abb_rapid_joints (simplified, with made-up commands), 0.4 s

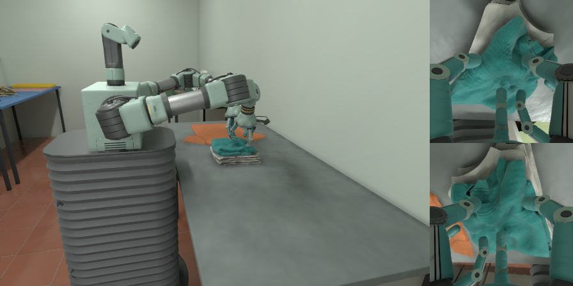R joints 105 7 -108 75 -88 76 9, 559 66 99, 5 26 -96, -84 -51 -18, 63, tips 0 -39 146, 35 20 147, -34 20 147. L joints 104 38 -105 93 -96 82 1, 551 153 100, 6 -26 -96, 89 -43 17, 62, tips 0 39 147, 34 -20 147, -34 -19 147. Torso joints 260. Base. Camera 150 -1009 473, 23 92 -32, 97 -23 2
T_ROB_R: MoveAbsJ [105.1,6.8,-107.6,75.0,-88.4,75.9,8.9], v10, fine, tool0;
T_ROB_R: g_MoveTo 63.4;
T_ROB_R: Set_thumb [0.0,-38.9,146.5];
T_ROB_R: Set_index [35.2,20.2,146.9];
T_ROB_R: Set_middle [-34.1,19.9,146.7];
T_ROB_L: MoveAbsJ [104.4,37.5,-104.5,92.5,-96.3,82.5,1.2], v10, fine, tool0;
T_ROB_L: g_MoveTo 62.5;
T_ROB_L: Set_thumb [0.0,39.3,146.9];
T_ROB_L: Set_index [34.0,-19.6,146.6];
T_ROB_L: Set_middle [-34.1,-19.4,146.7];
Set_torso [260.1];
Set_base [0.0,0.0,0.0];

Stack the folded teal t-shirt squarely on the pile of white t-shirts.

T_ROB_R: MoveAbsJ [107.9,9.2,-107.0,76.2,-87.1,78.5,6.7], v80, fine, tool0;
T_ROB_R: g_MoveTo 62.7;
T_ROB_R: Set_thumb [0.0,-39.1,146.4];
T_ROB_R: Set_index [34.4,19.5,146.9];
T_ROB_R: Set_middle [-34.2,20.1,146.5];
T_ROB_L: MoveAbsJ [107.3,39.2,-104.5,91.3,-94.9,86.0,-2.9], v80, fine, tool0;
T_ROB_L: g_MoveTo 62.1;
T_ROB_L: Set_thumb [0.0,39.4,146.9];
T_ROB_L: Set_index [33.9,-19.5,146.6];
T_ROB_L: Set_middle [-34.4,-19.9,146.2];
Set_base [0.0,-0.1,0.0];
